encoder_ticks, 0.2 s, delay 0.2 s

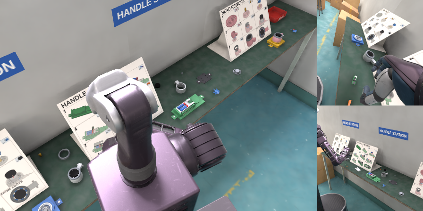R joints 18 28 -46 108 53 -64 -19, 360 11 90, -12 9 -99, 36 93 4, 26, tips 13 13 90, 13 65 91, 5 37 62, -8 33 55, -18 33 50. Torso joints 743. Base. Camera -155 56 1025, 56 -28 -78, -45 -89 0
2256,2367,1520,3280,2651,1315,1829,26,13,13,90,13,65,91,5,37,62,-8,33,55,-18,33,50,743,0,0,2048

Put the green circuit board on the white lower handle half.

2284,2321,1434,3204,2626,1338,1693,26,13,13,90,13,65,91,5,37,62,-8,33,55,-18,33,49,743,0,0,2048
